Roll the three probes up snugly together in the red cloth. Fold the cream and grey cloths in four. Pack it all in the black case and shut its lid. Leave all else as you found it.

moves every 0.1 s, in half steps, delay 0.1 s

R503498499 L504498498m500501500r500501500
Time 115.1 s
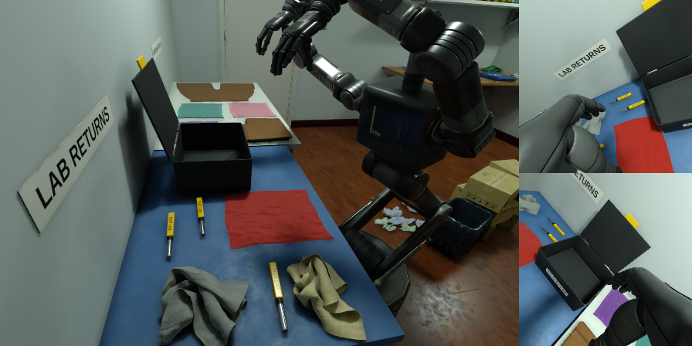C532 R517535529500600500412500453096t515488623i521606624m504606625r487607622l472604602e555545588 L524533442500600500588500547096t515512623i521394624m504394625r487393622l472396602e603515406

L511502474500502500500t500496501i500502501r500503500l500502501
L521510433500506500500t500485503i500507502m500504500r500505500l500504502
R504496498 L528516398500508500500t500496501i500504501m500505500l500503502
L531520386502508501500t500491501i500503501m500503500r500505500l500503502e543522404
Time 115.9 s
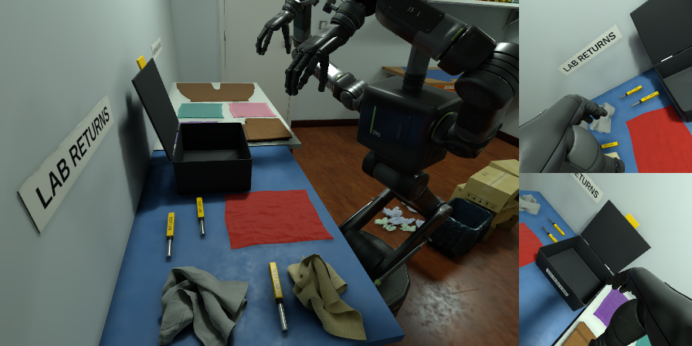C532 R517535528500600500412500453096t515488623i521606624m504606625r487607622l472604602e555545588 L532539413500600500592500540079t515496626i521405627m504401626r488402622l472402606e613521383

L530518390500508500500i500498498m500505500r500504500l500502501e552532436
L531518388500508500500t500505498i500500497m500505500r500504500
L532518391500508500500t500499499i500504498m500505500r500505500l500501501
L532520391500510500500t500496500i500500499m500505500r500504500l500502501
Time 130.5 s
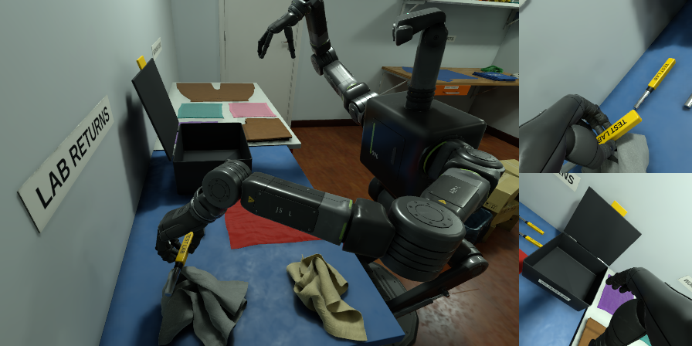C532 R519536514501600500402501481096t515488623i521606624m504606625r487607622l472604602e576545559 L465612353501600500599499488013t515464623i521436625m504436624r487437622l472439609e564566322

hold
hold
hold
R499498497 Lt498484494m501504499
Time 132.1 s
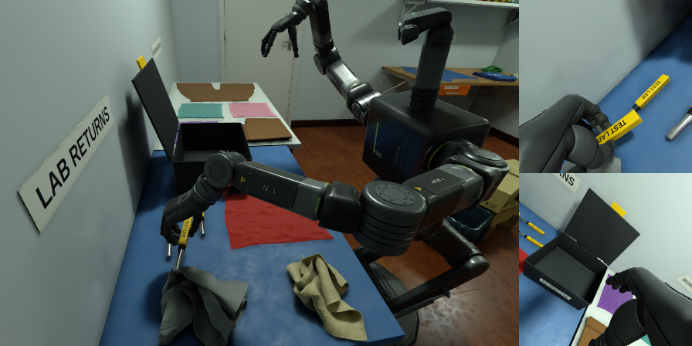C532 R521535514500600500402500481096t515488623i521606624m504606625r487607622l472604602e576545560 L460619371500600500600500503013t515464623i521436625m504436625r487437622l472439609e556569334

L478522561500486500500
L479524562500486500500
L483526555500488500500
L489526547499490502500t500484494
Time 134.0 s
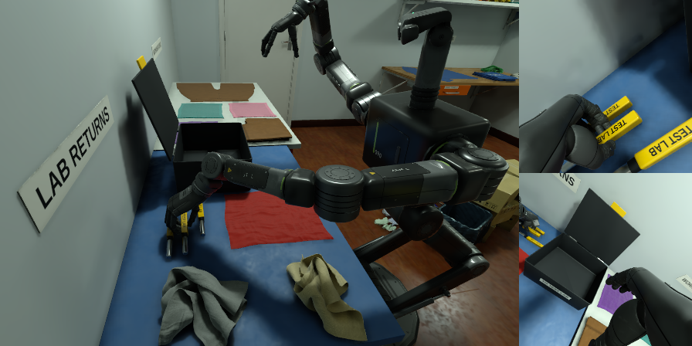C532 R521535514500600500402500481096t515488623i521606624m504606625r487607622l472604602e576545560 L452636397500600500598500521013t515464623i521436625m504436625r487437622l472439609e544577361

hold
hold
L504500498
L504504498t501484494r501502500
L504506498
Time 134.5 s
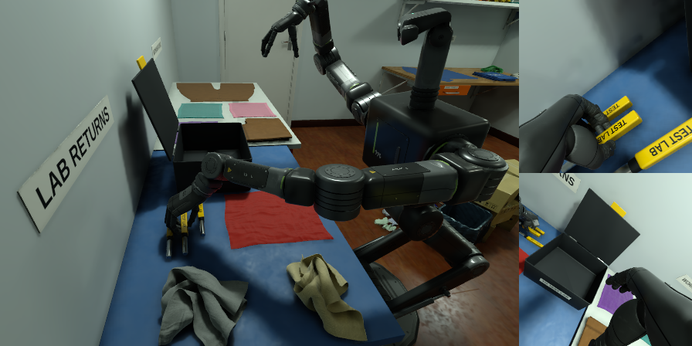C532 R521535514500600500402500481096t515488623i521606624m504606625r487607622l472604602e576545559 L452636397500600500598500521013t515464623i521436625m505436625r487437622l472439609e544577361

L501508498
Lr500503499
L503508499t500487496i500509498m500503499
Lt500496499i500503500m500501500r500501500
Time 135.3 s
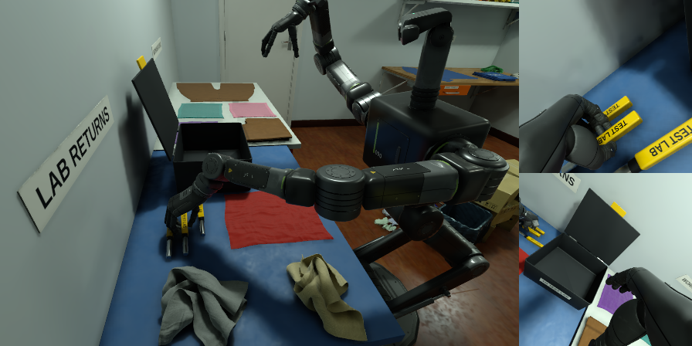C532 R521535514500600500402500481096t515488623i521606624m504606625r487607622l472604602e576545559 L452637397499600500598501521016t515467624i521435625m505437624r488436622l472438609e544577361

Lt500501500m500495501l500498500
Li500500501m500494501
Li500501500m500493502l500499500
Lm500493502
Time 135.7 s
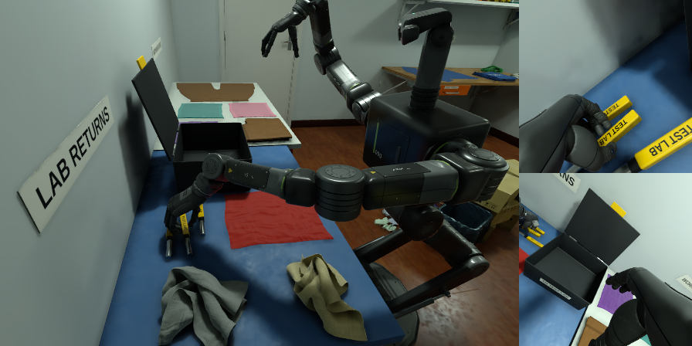C532 R521535514500600500402500481096t515488623i521606624m504606625r487607622l472604602e576545559 L452637397499600500598501521019t515468623i521433625m505436623r488433622l472435609e544577361

hold
Lm500494502
hold
Lm500495502
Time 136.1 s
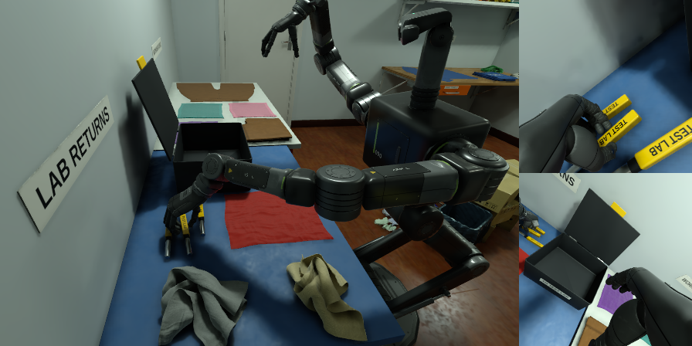C532 R521535514500600500402500481096t515488623i521606624m504606625r487607622l472604602e576545559 L452637397499600500598501521020t515468623i521434625m505433624r488433622l472434609e544577361

hold
L503502499
L503494499
L503484499
L503476499
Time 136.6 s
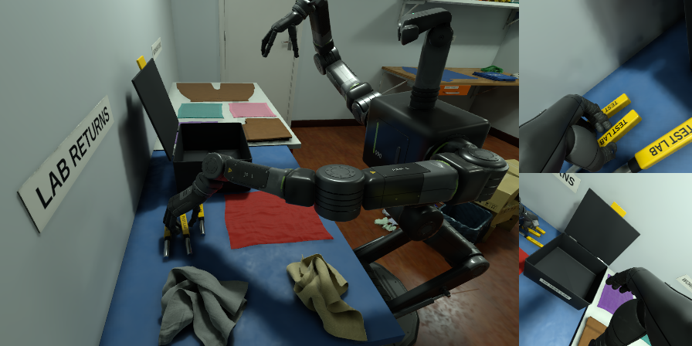C532 R521535514500600500402500481096t515488623i521606624m504606625r487607622l472604602e576545559 L452636397500600500598500521022t515468623i521434625m505429626r488433622l472434609e544577361

L501476498t500507501i500496501r500494500l500492500
L498484499t500505501i500498500m500503499r500498500l500495500
L494490499t500510501i500493500m500498499r500494500l500491500
L492492498501498498500t500505500i500496500m500499499r500498500l500497500
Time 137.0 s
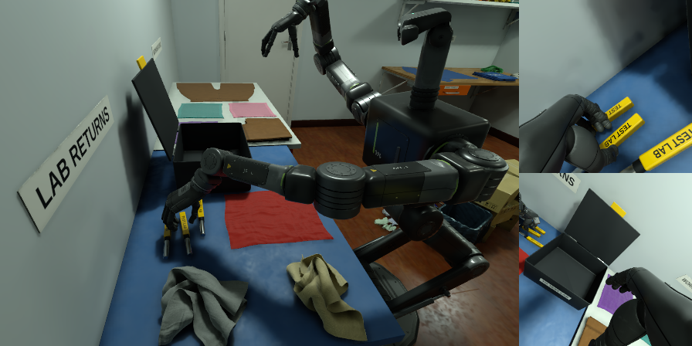C532 R521535514500600500402500481096t515488623i521606624m504606625r487607622l472604602e576545559 L452633397500600500598500521028t515473624i521431625m505429625r488429622l472429609e544575361

L492494498t500507500i500495500m499496500r500496499l501495500
L494494499i500496500m499497500r500497499l501496500
L493496496t500506500i500495500m500495500r500495500l500494500
L493498496i500495500m500495500r500495500l500494500
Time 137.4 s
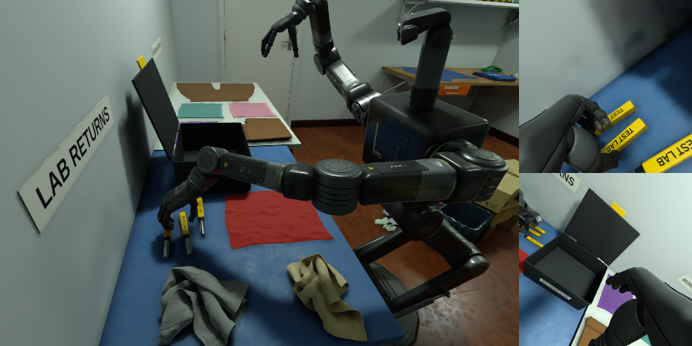C532 R521535514500600500402500481096t515488623i521606624m504606625r487607622l472604602e576545559 L450632396501600500598499522041t515481624i521425625m504425625r488424621l473422609e544575364

L493500496t500505500i500496500m500495500r500495500
L492500498i500497500m500496500r500496500l500494500
L492500498t500505500i500496500m500496500r500496500l500496500
L492502498t500510500i500491500m500492500r500492500l501495500
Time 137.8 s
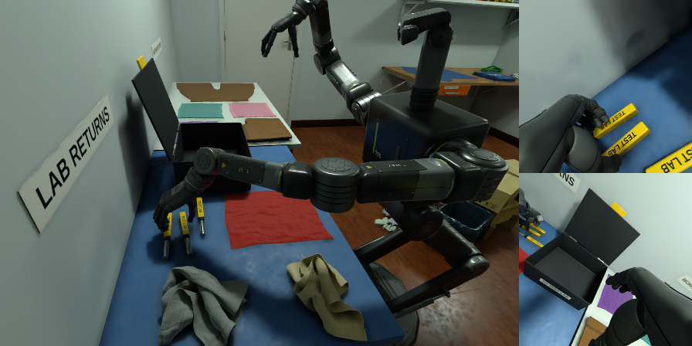C532 R521535514500600500402500481096t515488623i521606624m504606625r487607622l472604602e576545559 L448632396501600500598499522052t515486624i521420625m504419625r488418622l472415609e543576367

L495504497t500510500i500490500m500491500r500491500l501496499
L499506497
L501508498l500497499
L503510499
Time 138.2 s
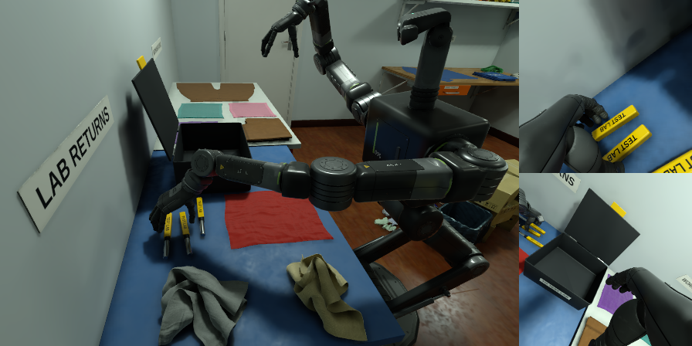C532 R521535514500600500402500481096t515488623i521606624m504606625r487607622l472604602e576545559 L446634396501600500598499522071t515496624i521410625m504410625r487409622l474413610e543577370

L503508499
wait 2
Li500501500m500501500r500501500
L502498497t500503500i500498500m500498500r500498500l500498499
L499500497499500502500
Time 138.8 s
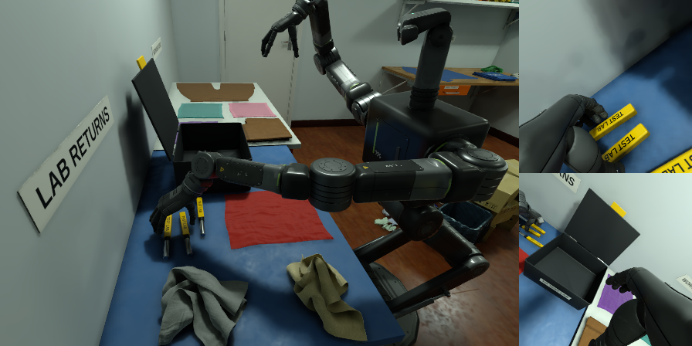C532 R521535514500600500402500481096t515488623i521606624m504606625r487607622l472604602e576545559 L446635396501600500598499522072t515497624i521410625m504410625r487409622l473408608e543578370

L499504497
L501508498m500499500r500499500
L504510498l499497499
L504508498
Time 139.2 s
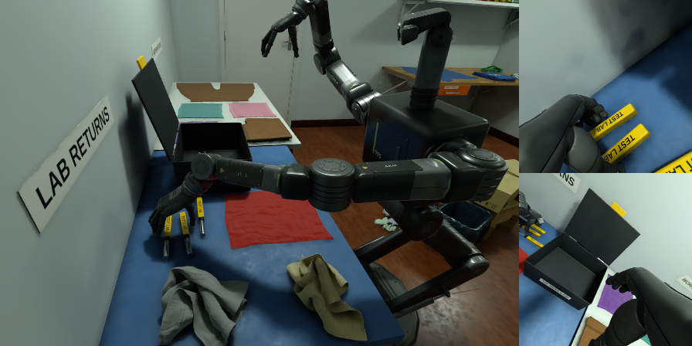C532 R521535514500600500402500481096t515488623i521606624m504606625r487607622l472604602e576545559 L446636396500600500598500522077t515499624i521408625m504408625r487407622l473408608e543579371

L504504498
hold
L503498499
Lt500496500i500502500m500501500r500502500l500502501
Lt500490501i500505501m500502500
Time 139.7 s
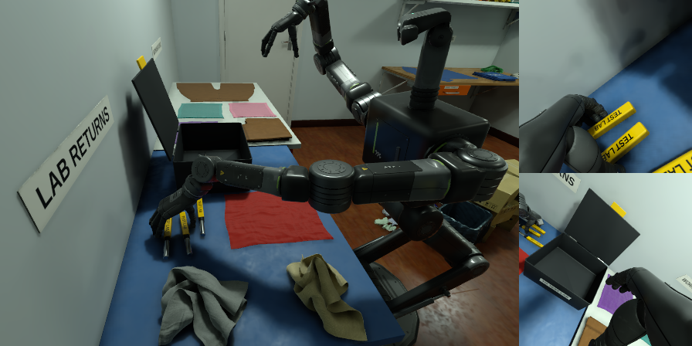C532 R521535514500600500402500481096t515488623i521606624m504606625r487607622l472604602e576545559 L446638396500600500598500522077t515499624i521408625m504408625r487407622l472406607e543580371

Lt500496500i500502500m500501500
Lt500490500i500506500m500504500r500503500l500502501
Lt500500499i500499500m500501500
L505498499t500492500i500504500m500504500r500504500l500504501
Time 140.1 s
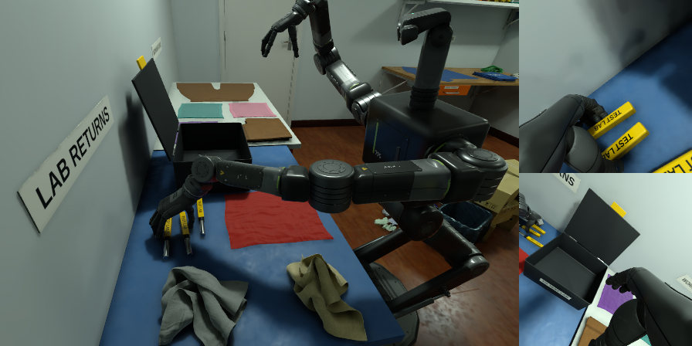C532 R521535514500600500402500481096t515488623i521606624m504606625r487607622l472604602e576545559 L446638396500600500598500522066t515492624i521412625m504410625r487409622l472408608e543580371

Lt500503500i500501500m500503500
Lt500501500i500504500m500505500r500504500l500504500
Lt500498500i500501500m500501500
Lt501489499i500504500m500501500r500504500l500503500
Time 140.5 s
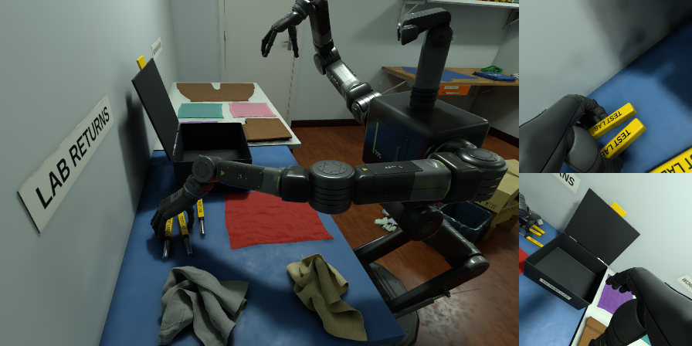C532 R521535514500600500402500481096t515488623i521606624m504606625r487607622l472604602e576545559 L446638396500600500598500522061t515490624i521415626m504414625r488414622l472413609e543580370

L504496500t500498500m500504500r500503500l500502500
Lt500492500i500505500
Lt499504500i500501500
L504498498t500504500
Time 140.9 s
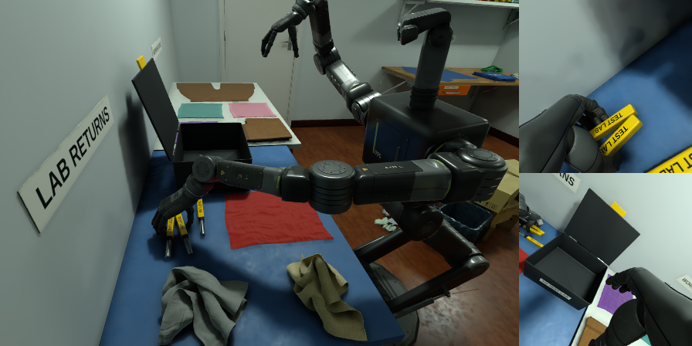C532 R521535514500600500402500481096t515488623i521606624m504606625r487607622l472604602e576545559 L446638396500600500598500522051t515484624i521419626m504418625r488417622l473416609e543580370

Lt500501500i500501500r500503500l500502500
Lt500500501i500502500m500503500
Lt500499500l500502500
Lt500498500i500504500m500504500r500503500l500503500
